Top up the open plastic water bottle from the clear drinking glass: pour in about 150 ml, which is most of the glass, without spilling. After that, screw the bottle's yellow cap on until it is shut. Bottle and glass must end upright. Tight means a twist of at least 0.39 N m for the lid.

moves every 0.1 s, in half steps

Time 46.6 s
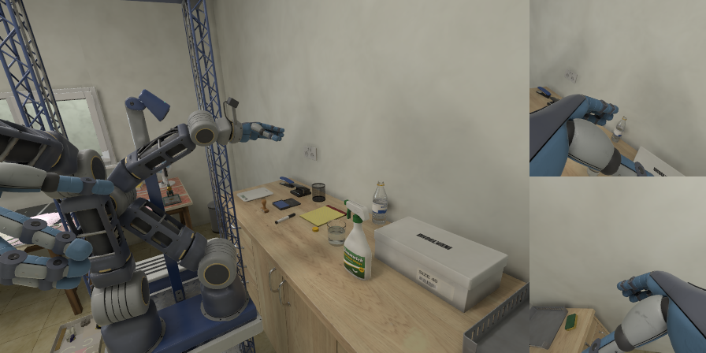C517 R459519302581545538530523407081t513490603i518589604m503590605r489590602e394527381 L508523432593533481479504402081t513510603i518411604m503411605r489410602e389553411

R500498502 L500500502
L507500504
L517500505
L537500509
L558502514
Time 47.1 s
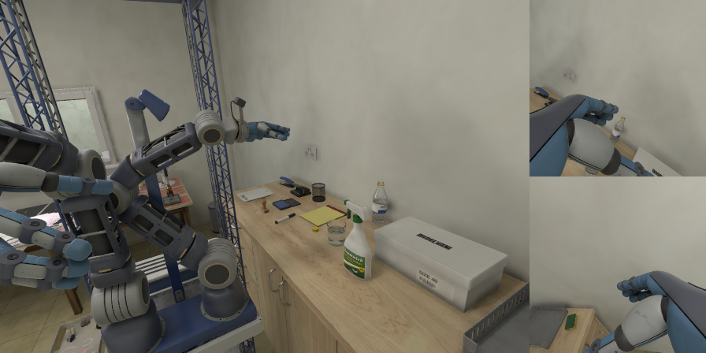C517 R459519302581545538530523408081t513490603i518589604m503590605r489590602e394527381 L515524433593533481479504402081t513510603i518411604m503411605r489410602e392550410

L580508518
L593512522
L599518528e576450505
L597526533500502500500
L592536541
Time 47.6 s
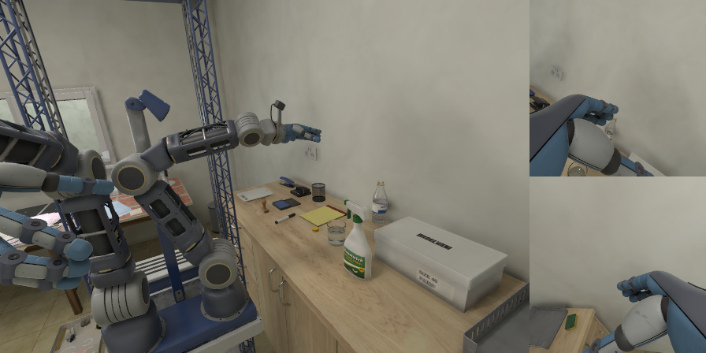C517 R459519302581545538530523408081t513490603i518589604m503590605r489590602e394527381 L541529440592533480478504403081t513510603i518411604m503411605r489410602e411537410

L583546547498504500500
L571556555498504500500
L558564558500506500500
L543572563500506500500
L530578565498506500500
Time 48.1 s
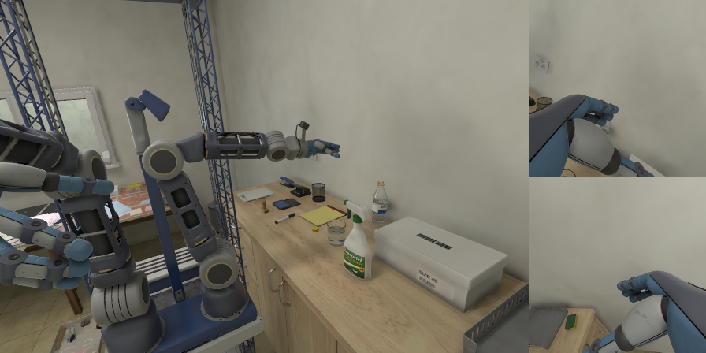C517 R459519302581545538530523408081t513490603i518589604m503590605r489590602e394527381 L557547455591533475473503404081t513510603i518411604m503411605r489410602e430529413

L517582567498504500500
L508584565500504500500
L499586565500506502500e553490521
L494588564498506502500e557492521
L486590562498506500500
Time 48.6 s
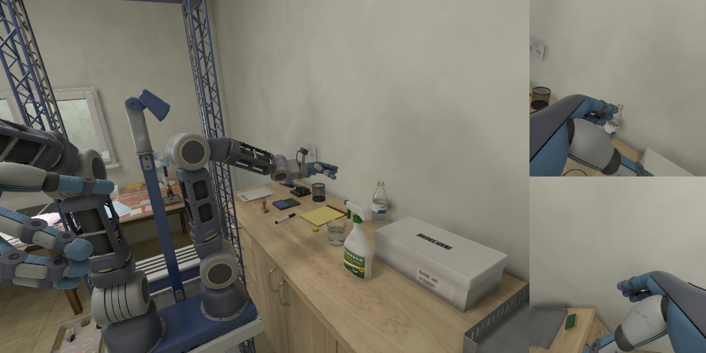C517 R459519302581545538530523408081t513490603i518589604m503590605r489590602e394527381 L559571472589534470468501405081t513510603i518411604m503411605r489410602e445527419

L482590560500506500500
L481590557
L477592555500504502500
L475592552498506502500
L476594550498506500500
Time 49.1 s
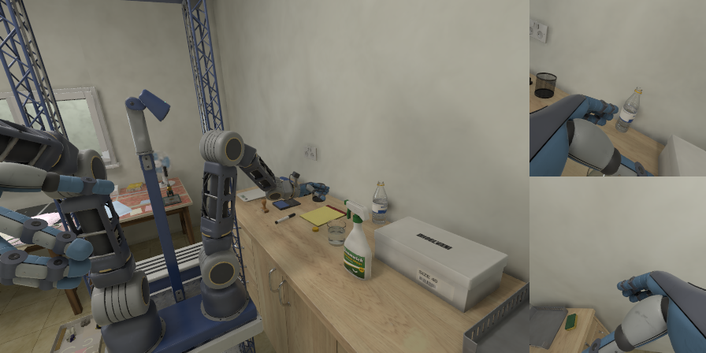C517 R459519302581545538530523408081t513490603i518589604m503590605r489590602e394527381 L553597487587534465463500407081t513510603i518411604m503411605r489410602e467528428

L477596546500506500500
L477598542500506500500
L480598537498504500500
L482600529498502500500
L486592520500502500500
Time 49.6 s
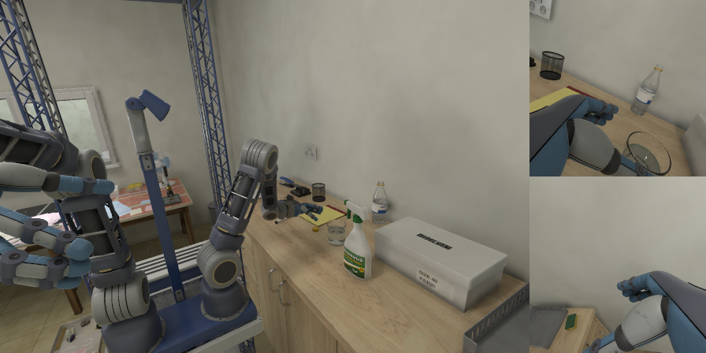C517 R459519302581545538530523408081t513490603i518589604m503590605r489590602e394527381 L547624496586534461459500409081t513510603i518411604m503411605r489410602e492541447

L491580515
L494558509
L497536506
L500518502
hold
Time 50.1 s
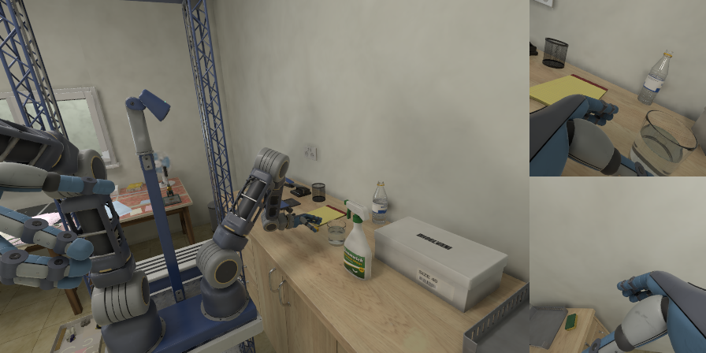C517 R459519302581545538530523408081t513490603i518589604m503590605r489590602e394527381 L547636498586534461459500409081t513510603i518411604m503411605r489410602e502551456

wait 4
L498498502
hold
L498498502
hold
hold
L509502498
L520506492
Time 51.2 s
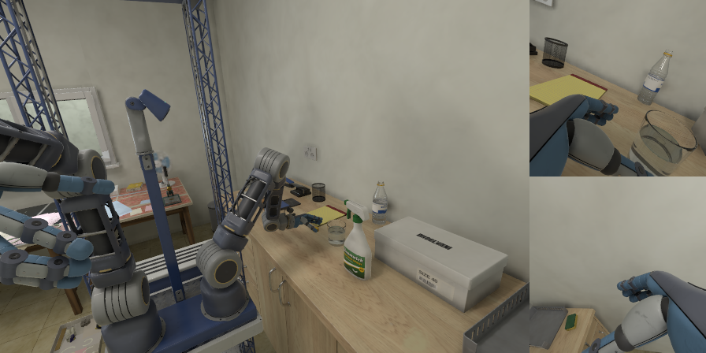C517 R459519302581545538530523408081t513490603i518589604m503590605r489590602e394527381 L548636497586534461459500409081t513510603i518411604m503411605r489410602e502551456

L538512485
L553516480
L557518479
L553516480
L542514482
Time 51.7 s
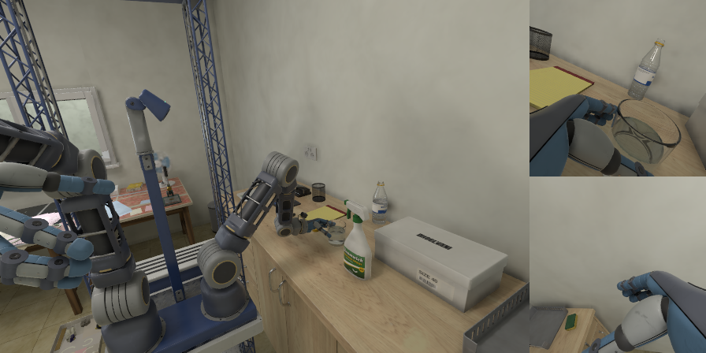C517 R459519302581545538530523408081t513490603i518589604m503590605r489590602e394527381 L562641492586534461459500409081t513510603i518411604m503411605r489410602e508555452

L529510487
L518506491
L509504496
L504500501
hold
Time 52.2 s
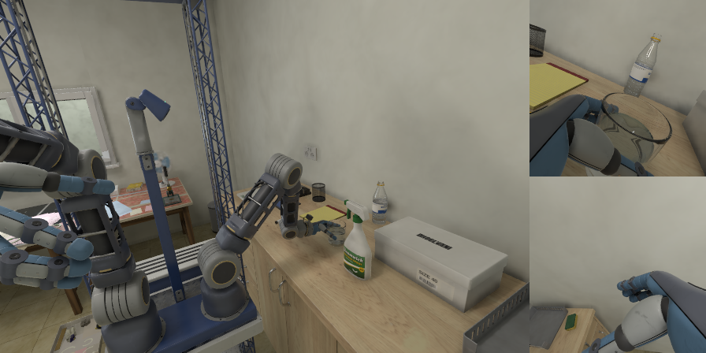C517 R459519302581545538530523408081t513490603i518589604m503590605r489590602e394527381 L566642490586534461459500409081t513511603i518411604m503411605r489410602e511556451

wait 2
Lt500495501i500505501m500505500r500505500
Li500501500
Lt500496501m500505500r500505500
Li500497499m500505500r500505500
Lm500505500r500505500
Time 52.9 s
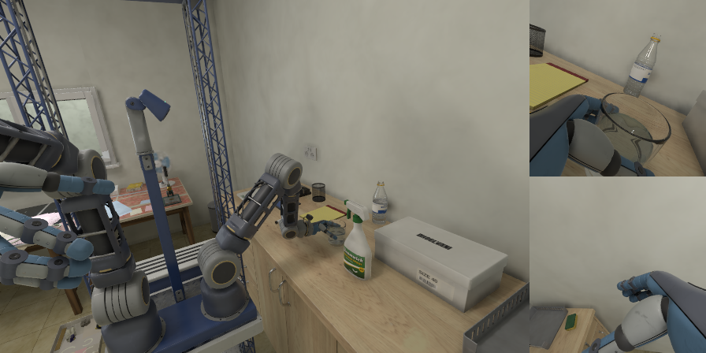C517 R459519302581545538530523408081t513490603i518589604m503590605r489590602e394527381 L566642490586534461459500409080t512507604i518412604m503416605r490416602e511556451

Li500499500m500505500r500505500
Lm500505500r500505500
Lt500492502i500508502m500502500
Lt501477502i500516503m500505500
Lt502462500i499523503m500509500r500505500
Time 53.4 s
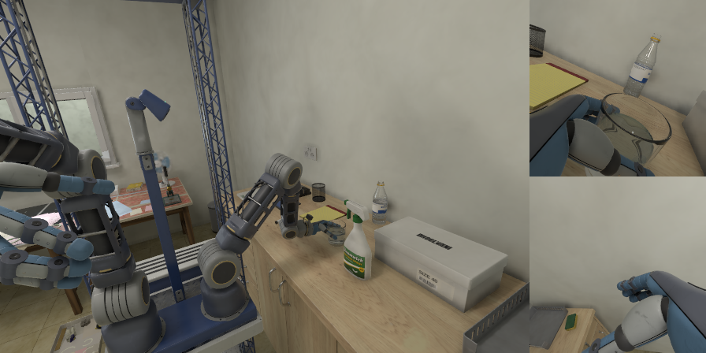C517 R459519302581545538530523408081t513490603i518589604m503590605r489590602e394527381 L566642490586534461459500409074t512505605i518417606m503420605r490421602e511556451

Lt502458498i499521502m500511500r500506500
Lm500513499r500508500
hold
hold
L500494502t501463497
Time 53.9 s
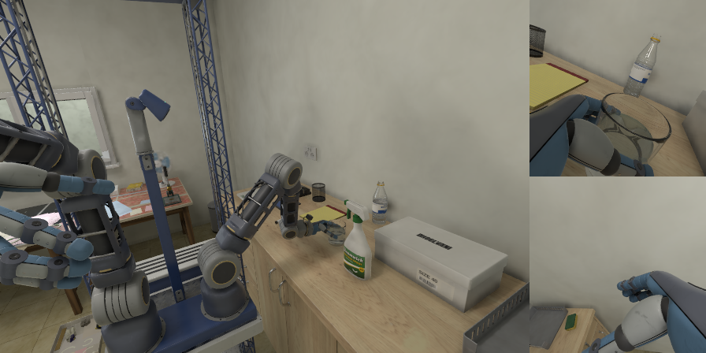C517 R459519302581545538530523408081t513490603i518589604m503590605r489590602e394527381 L566642490586534461459500409069t513501605i517418606m503421605r489421602e511556451

L503486505
L508474512
L513464519502498502500
L519452526505496505500
L524444531507494505500
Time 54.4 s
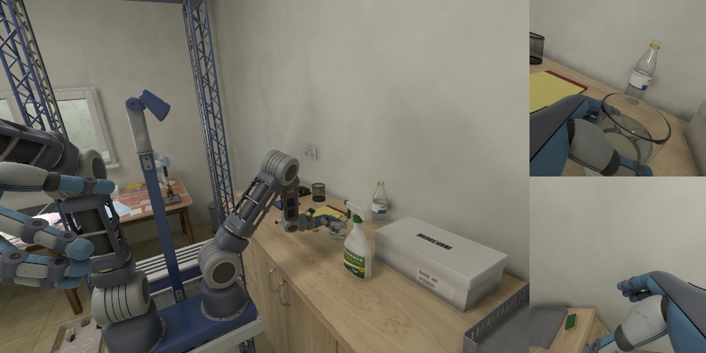C517 R459519302581545538530523408081t513490603i518589604m503590605r489590602e394527381 L569635493585536463460501408069t512501605i517419606m503421605r489421602e507552448

L531440539509492506500
L538440544511490508500
L541442549514490511500
L543444551514488511500t501463498i501519502r501508501
L545446552514488511500
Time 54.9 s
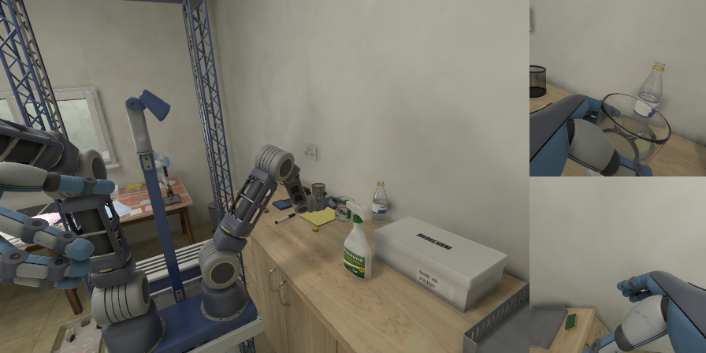C517 R459519302581545538530523408081t513490603i518589604m503590605r489590602e394527381 L580621506585547475468508406069t512502605i517419606m503421605r489421602e504546443

L547450552514488511500
L548452554514488511500
L549452552514488511500
L549452552514488511500
L551456551514488511500i500518501m501511499r501507500
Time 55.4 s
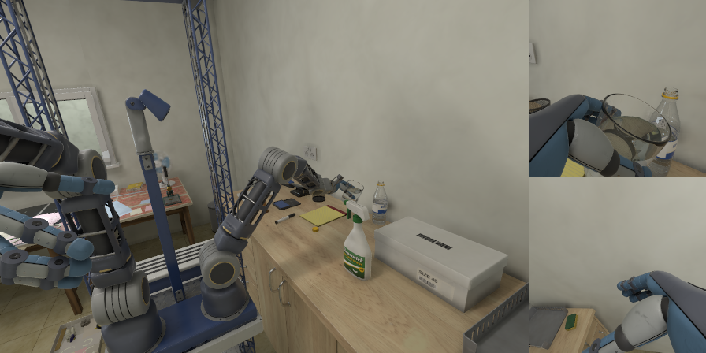C517 R459519302581545538530523408081t513490603i518589604m503590605r489590602e394527381 L594608521581559492477518404069t511502605i517419606m503421605r489421602e507549443

L553458549514488511500
L556460546514490511500
L555464541512490511500
L550470536513490509500
L542474527511492506500t503462498i500516502r500507500
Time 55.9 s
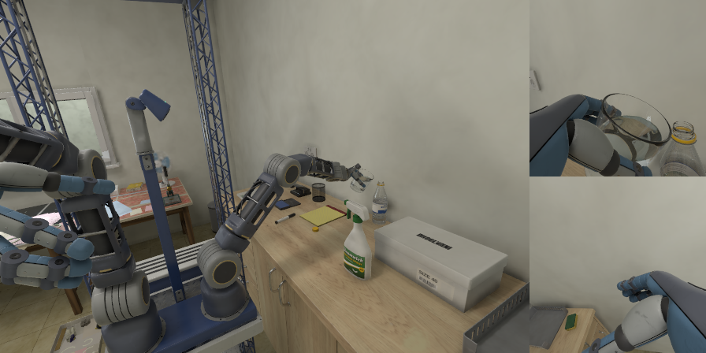C517 R459519302581545538530523408081t513490603i518589604m503590605r489590602e394527381 L609600533574567507485528405069t511502605i517420606m503421605r490421602e510557454

L535480517507494505500
L522486512506496503500
L513492507504498501500
hold
hold
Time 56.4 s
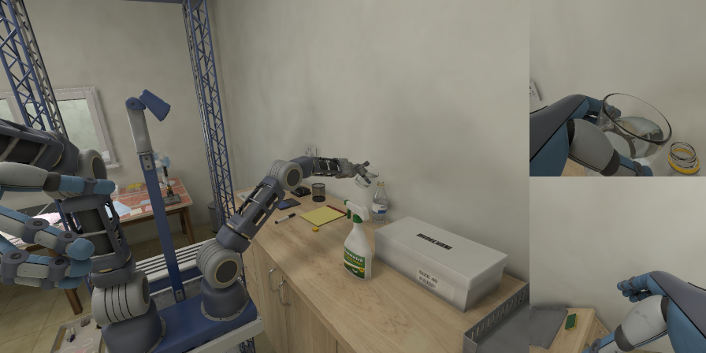C517 R459519302581545538530523408081t513490603i518589604m503590605r489590602e394527381 L615598536572569513487531406070t512502605i517419606m503421605r489421602e512562459

hold
hold
hold
hold
L498496502
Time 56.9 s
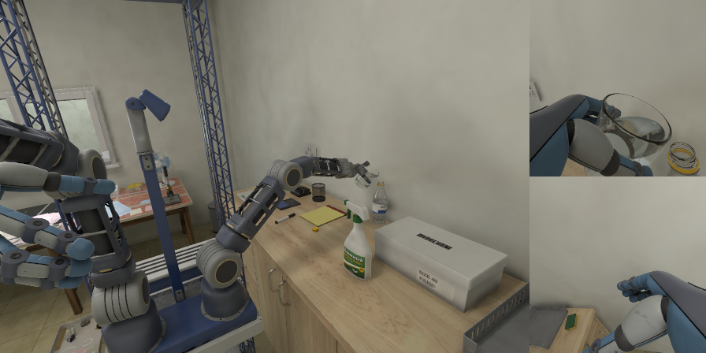C517 R459519302581545538530523408081t513490603i518589604m503590605r489590602e394527381 L615598536572568513487531406070t512502605i517419606m503421605r489421602e512562459

hold
hold
hold
hold
hold
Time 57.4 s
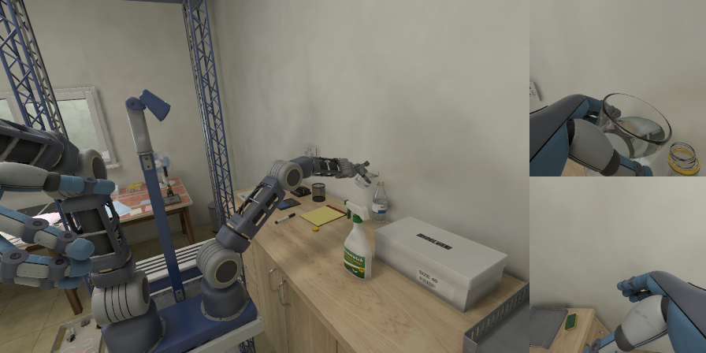C517 R459519302581545538530523408081t513490603i518589604m503590605r489590602e394527381 L615598536572568513487531406070t512502605i517419606m503421605r489421602e512562459

hold
hold
hold
hold
hold
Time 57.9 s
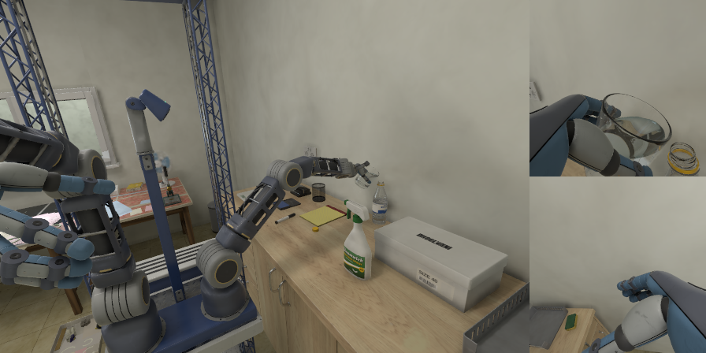C517 R459519302581545538530523408081t513490603i518589604m503590605r489590602e394527381 L615598536572568513487531406070t512502605i517419606m503421605r489421602e512562459

Lt504462498m500511500
hold
hold
hold
hold
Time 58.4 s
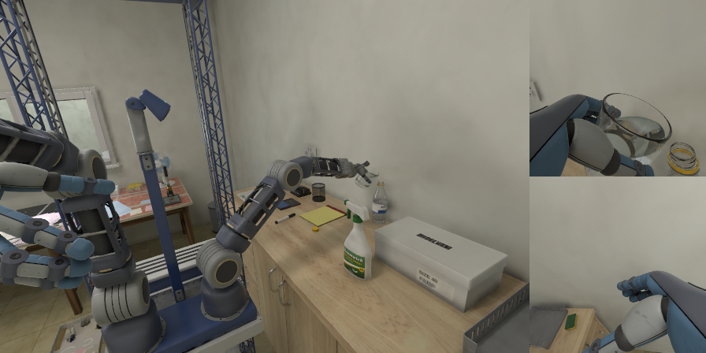C517 R459519302581545538530523408081t513490603i518589604m503590605r489590602e394527381 L615598536572568513487531406069t513502605i517418606m503421606r489422602e512562459

hold
Lt501462498
hold
hold
hold
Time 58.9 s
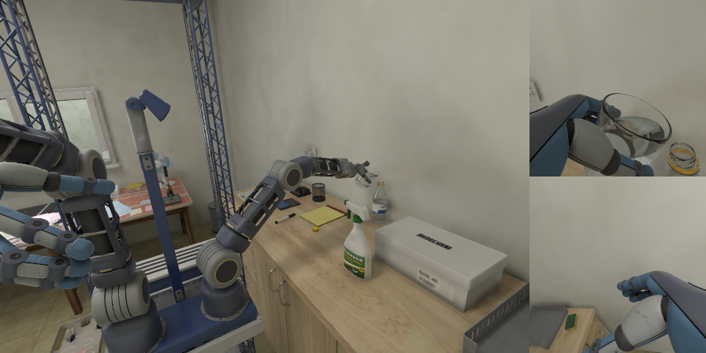C517 R459519302581545538530523408081t513490603i518589604m503590605r489590602e394527381 L615598536572568513487531406070t513502605i517418606m503421606r489422602e512562459

hold
hold
hold
hold
Lt500462498
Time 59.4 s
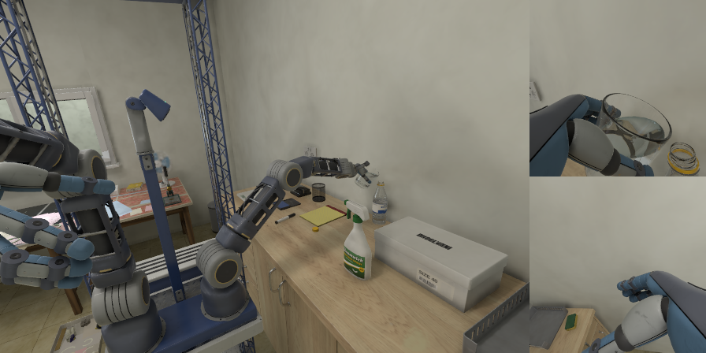C517 R459519302581545538530523408081t513490603i518589604m503590605r489590602e394527381 L615598536572568513487531406070t513502605i517418606m503421606r489422602e512562459

hold
hold
hold
hold
hold
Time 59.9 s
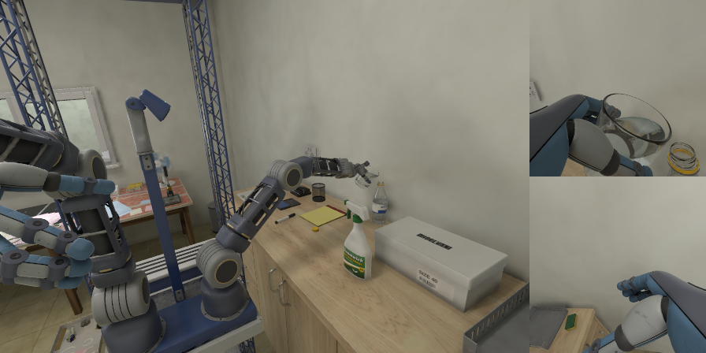C517 R459519302581545538530523408081t513490603i518589604m503590605r489590602e394527381 L615598536572568513487531406070t512502605i517419606m503421606r489422602e512562459

hold
hold
hold
L505496497508498510500e504506503
L509498494517498520500
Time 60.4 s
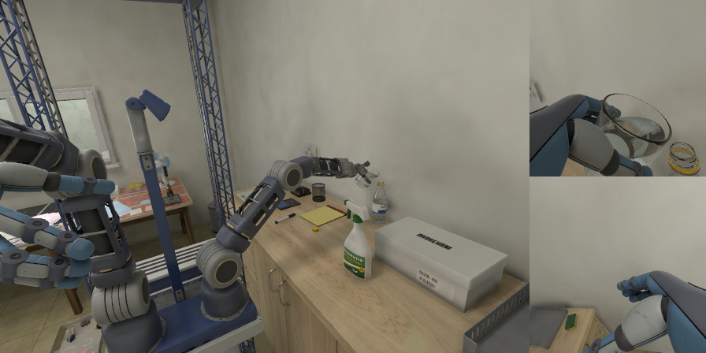C517 R459519302581545538530523408081t513490603i518589604m503590605r489590602e394527381 L616598535570570515487533407070t512502605i517419606m503421606r489421602e512563459

L507498495518500522500
L503494496517500520500
L500492498515500517500
L498492500512500513500
L498494500507500507500
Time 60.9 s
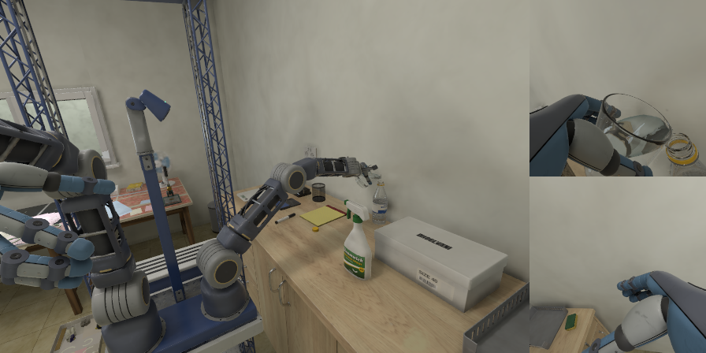C517 R459519302581545538530523408081t513490603i518589604m503590605r489590602e394527381 L617598535557578526480544412070t512502605i517419606m503421606r489422602e515565458

L498494500503500505500
L498494500503500505500
hold
L498496500504500503500
L498496502503500505500
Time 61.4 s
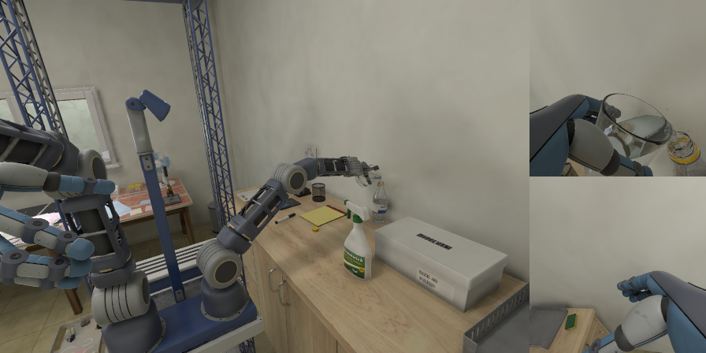C517 R459519302581545538530523408081t513490603i518589604m503590605r489590602e394527381 L617597535554579529479546414070t512502605i517419606m503421606r489422602e515565457

hold
L496494501502500502500
L498494500504500503500
L498494500504500503500
L498496502504500503500
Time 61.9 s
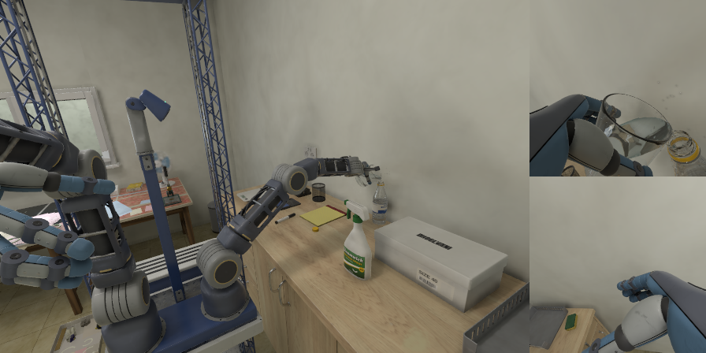C517 R459519302581545538530523408081t513490603i518589604m503590605r489590602e394527381 L617597534552580530477547415070t512502605i517419606m503421606r489422602e516566457

L496494501504500503500
L498494500501500504500
L498494500501500504500
L498496502504500503500
Lt502463498i500516502r500508501
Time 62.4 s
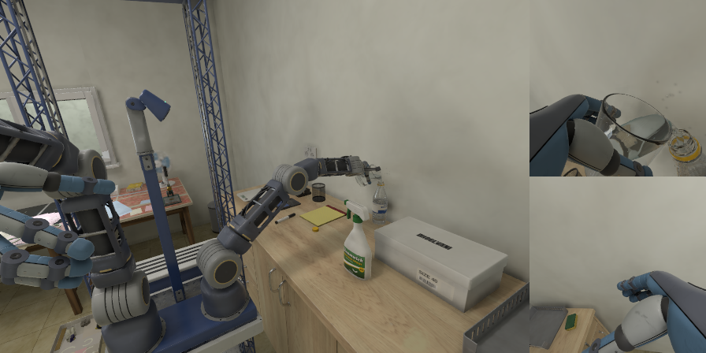C517 R459519302581545538530523408081t513490603i518589604m503590605r489590602e394527381 L617596535549581533475549416070t512502605i517419606m503421606r489422602e516566457

L498496500502500502500
L498494502504500503500
L498494502504500503500
L498494500502500502500r501506500
L498494500502500502500
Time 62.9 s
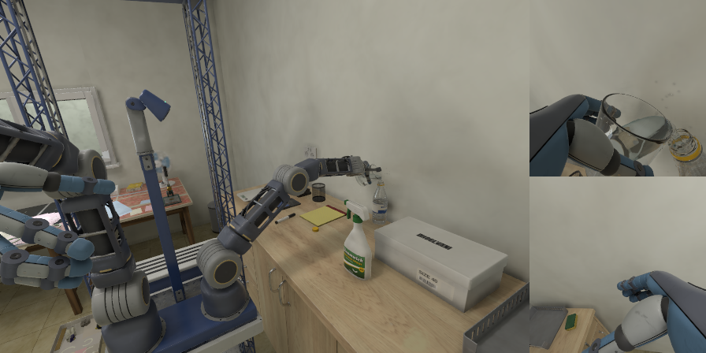C517 R459519302581545538530523408081t513490603i518589604m503590605r489590602e394527381 L618596534547581534474550417070t513502605i517418606m503421606r489422603e517567457

L496494499503500505500
hold
L498494500502500502500
L498494502504500503500
L498494500504500503500
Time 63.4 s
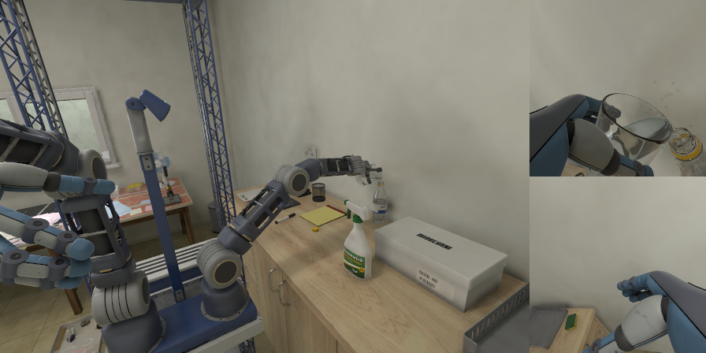C517 R459519302581545538530523408081t513490603i518589604m503590605r489590602e394527381 L617596534545582536473551418070t513502605i517418606m503421606r489422603e517567457

L498496500502500502500
L498496500502500502500
L498496502504500503500
L498494500504500503500
L498494500501500504500
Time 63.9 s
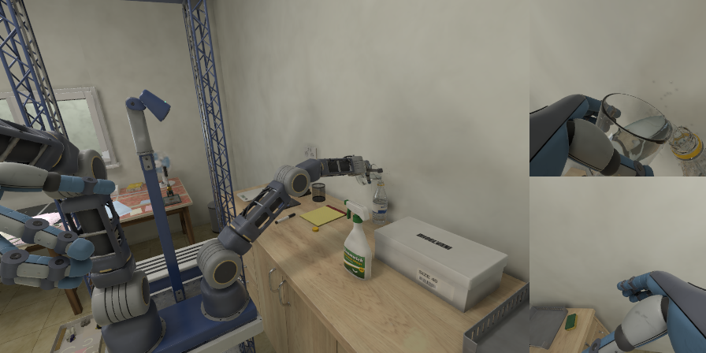C517 R459519302581545538530523408081t513490603i518589604m503590605r489590602e394527381 L618596534543582538472552420070t513502605i517418606m503421606r489422603e518567456

L498494500501500504500t500463498
L498496502504500503500
L498496502504500503500
L498496502504500503500
L498494500504500503500
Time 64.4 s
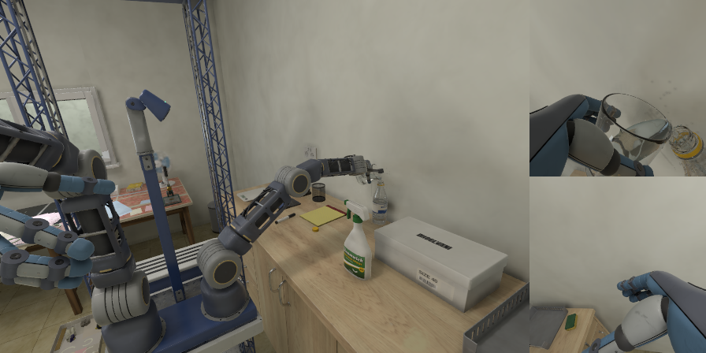C517 R459519302581545538530523408081t513490603i518589604m503590605r489590602e394527381 L618595534540582540470554421070t513502605i517418606m503421606r489422603e518568456

hold
L498496500501500504500
L498496502503500505500
L498496502504500503500
L498494500504500503500
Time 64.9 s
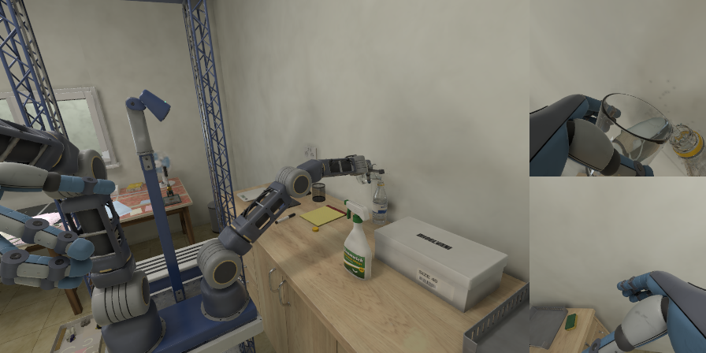C517 R459519302581545538530523408081t513490603i518589604m503590605r489590602e394527381 L618595534538582542468555422070t513502605i517418606m503421606r489422603e519568456

L498494498503500505500t499463498i501516502
hold
L500496500502500502500
L500494500504500503500
L498494500504500503500
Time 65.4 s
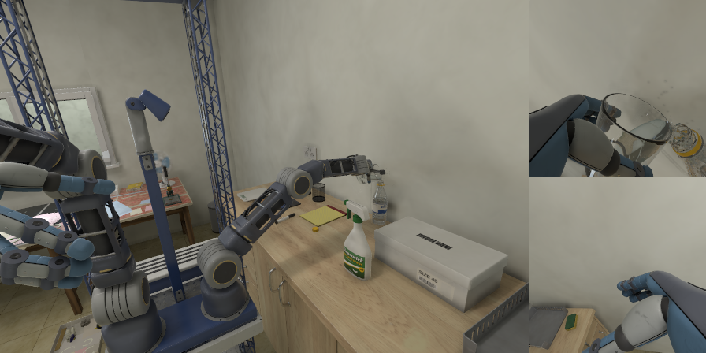C517 R459519302581545538530523408081t513490603i518589604m503590605r489590602e394527381 L618595534535582545467555424070t512502605i518418606m503421606r490421603e519569455

L498494500503500505500
L498494500503500505500
L498496500504500503500
L498494502504500503500
L498494500503500505500
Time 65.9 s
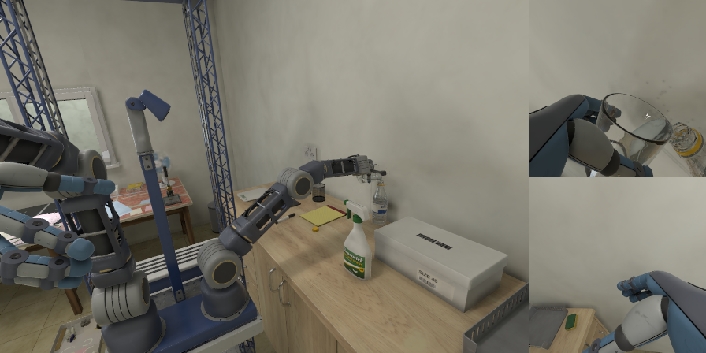C517 R459519302581545538530523408081t513490603i518589604m503590605r489590602e394527381 L618594534532582547465557426070t512502605i518418606m503421606r490421603e520569455

L498496500503500505500
L500496500
L498494502504500503500
L498494500503500505500
L498496500503500505500
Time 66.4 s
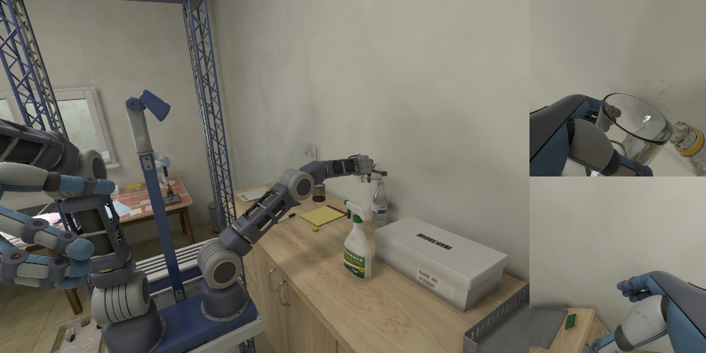C517 R459519302581545538530523408081t513490603i518589604m503590605r489590602e394527381 L618593533529582549462557427070t512502605i518418606m503421606r490421603e521570454

L498496500503500505500
L500496500504500503500
L500496500504500503500
L498496500503500505500
L498494500503500505500
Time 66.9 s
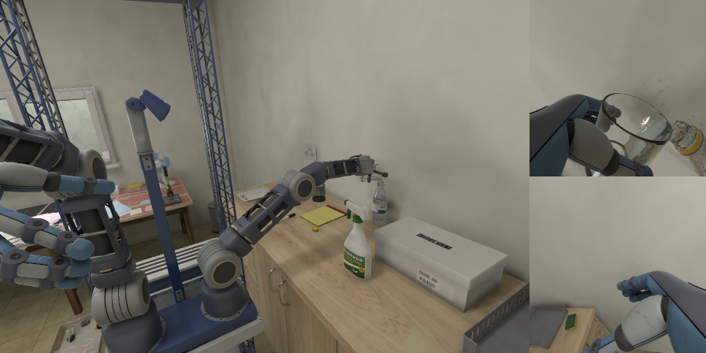C517 R459519302581545538530523408081t513490603i518589604m503590605r489590602e394527381 L619593533526581552460558429070t512502605i518418606m503421606r490421603e522571454

L500494500503500505500
L500494500505500505500
hold
L496498501495500495500
L491502504489500486500t501463498r500507501
